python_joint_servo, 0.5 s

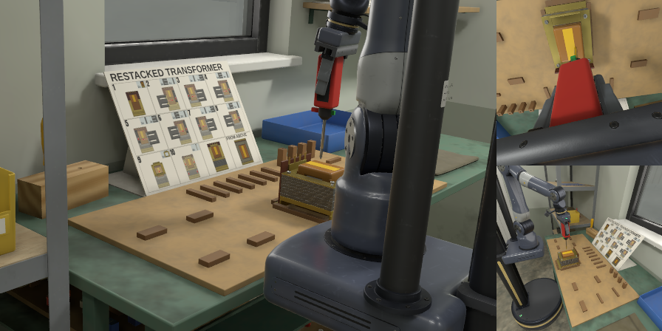R joints 46 7 99 9 68 -59, 325 -229 1163, 17 4 -98, -16 99 1, 42. Torso joints 585. Base. Camera -398 908 1375, 60 -75 -28, -77 -64 6
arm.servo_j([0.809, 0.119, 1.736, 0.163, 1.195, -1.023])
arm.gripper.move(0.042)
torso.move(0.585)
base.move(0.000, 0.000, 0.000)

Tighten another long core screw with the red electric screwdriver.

arm.servo_j([1.031, 0.166, 1.729, 0.179, 1.185, -1.233])
arm.gripper.move(0.032)
